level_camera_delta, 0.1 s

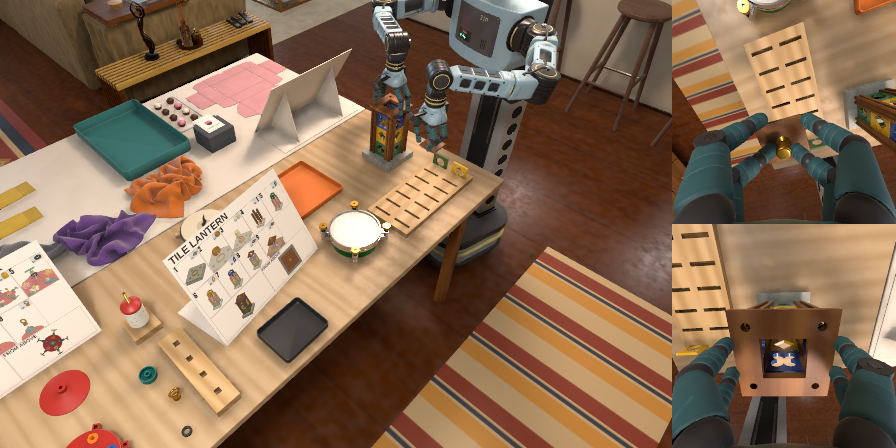R 186 920 1461, 0 100 -1, -69 0 72, 103, tips 19 -59 131, 19 60 132, -19 60 132, -19 -59 132. L 277 887 1194, 0 100 0, -47 0 89, 33, tips 19 25 131, 19 -25 131, -19 -14 129, -19 14 129. Base. Camera 1157, -1 72 69, 100 1 0

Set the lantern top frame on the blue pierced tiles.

R501510500500500500485t500515503i500478503m500477503r500522503 L500500500500500500499t500500500i500500500m500516492r500484492 B500500500
